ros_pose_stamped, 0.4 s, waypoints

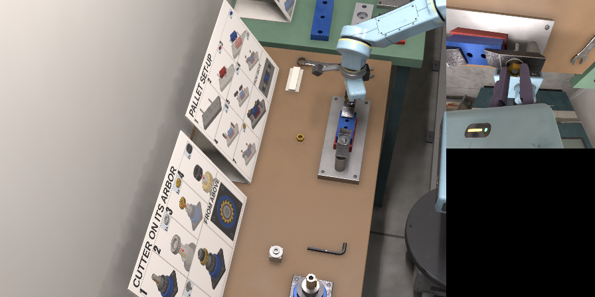R 463 67 114, 0 0 -100, 30 -95 0, 18. Base. Camera 419 1350 1617, 19 -56 -81, -97 -22 -7
pose: {position: {x: 0.4630, y: 0.0675, z: 0.1139}, orientation: {x: 0.988, y: 0.153, z: -0.001, w: 0.000}}
gripper: {position: 0.0180}
base: {forward: 0.0000, left: 0.0000, turn_left: 0.000}

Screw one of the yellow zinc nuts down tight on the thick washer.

pose: {position: {x: 0.4601, y: 0.0669, z: 0.1148}, orientation: {x: 0.999, y: 0.055, z: -0.001, w: 0.000}}
gripper: {position: 0.0002}
base: {forward: 0.0000, left: 0.0002, turn_left: 0.000}
